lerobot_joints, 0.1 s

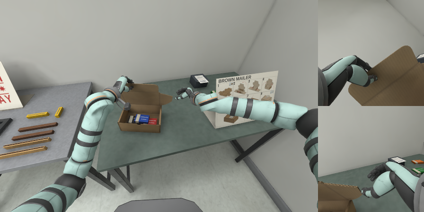R joints 70 61 -75 102 26 -41 151, 616 -129 193, 37 71 -59, 91 -41 7, 30, tips 13 18 105, 17 60 105, 3 61 105. L joints 34 14 -9 113 27 -62 38, 595 107 274, 66 -33 -68, -69 8 -71, 0, tips 14 -36 103, 18 -45 105, 2 -43 106. Torso joints 266. Base. Head -2 39. Camera 130 -4 597, 71 -3 -71, -4 -100 0
{"right_j1.pos": 70.2, "right_j2.pos": 60.6, "right_j3.pos": -75.5, "right_j4.pos": 102.0, "right_j5.pos": 26.0, "right_j6.pos": -41.4, "right_j7.pos": 151.5, "right_grip.pos": 38, "right_thumb_x.pos": 12.6, "right_thumb_y.pos": 17.7, "right_thumb_z.pos": 104.5, "right_index_x.pos": 17.4, "right_index_y.pos": 60.4, "right_index_z.pos": 105.1, "right_middle_x.pos": 3.3, "right_middle_y.pos": 60.9, "right_middle_z.pos": 105.2, "left_j1.pos": 34.2, "left_j2.pos": 14.3, "left_j3.pos": -9.1, "left_j4.pos": 113.2, "left_j5.pos": 27.2, "left_j6.pos": -61.8, "left_j7.pos": 38.4, "left_grip.pos": 0, "left_thumb_x.pos": 13.7, "left_thumb_y.pos": -35.6, "left_thumb_z.pos": 103.2, "left_index_x.pos": 17.9, "left_index_y.pos": -45.0, "left_index_z.pos": 105.2, "left_middle_x.pos": 1.6, "left_middle_y.pos": -43.4, "left_middle_z.pos": 105.5, "t1.pos": 266.4, "forward.pos": 0.0, "left.pos": 0.0, "turn_left.pos": 0.0, "pan.pos": -2.4, "tilt.pos": 39.0}

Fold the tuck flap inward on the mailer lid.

{"right_j1.pos": 70.3, "right_j2.pos": 60.4, "right_j3.pos": -75.6, "right_j4.pos": 101.6, "right_j5.pos": 26.1, "right_j6.pos": -41.2, "right_j7.pos": 151.3, "right_grip.pos": 38, "right_thumb_x.pos": 12.7, "right_thumb_y.pos": 17.4, "right_thumb_z.pos": 104.5, "right_index_x.pos": 17.3, "right_index_y.pos": 60.5, "right_index_z.pos": 105.0, "right_middle_x.pos": 3.4, "right_middle_y.pos": 60.5, "right_middle_z.pos": 105.3, "left_j1.pos": 27.5, "left_j2.pos": 13.7, "left_j3.pos": -11.0, "left_j4.pos": 113.2, "left_j5.pos": 17.1, "left_j6.pos": -44.0, "left_j7.pos": 32.9, "left_grip.pos": 0, "left_thumb_x.pos": 17.5, "left_thumb_y.pos": -64.7, "left_thumb_z.pos": 85.5, "left_index_x.pos": 15.9, "left_index_y.pos": -21.0, "left_index_z.pos": 91.2, "left_middle_x.pos": 4.6, "left_middle_y.pos": -29.4, "left_middle_z.pos": 96.6, "t1.pos": 266.1, "forward.pos": 0.1, "left.pos": -0.1, "turn_left.pos": 0.0, "pan.pos": -2.4, "tilt.pos": 39.0}
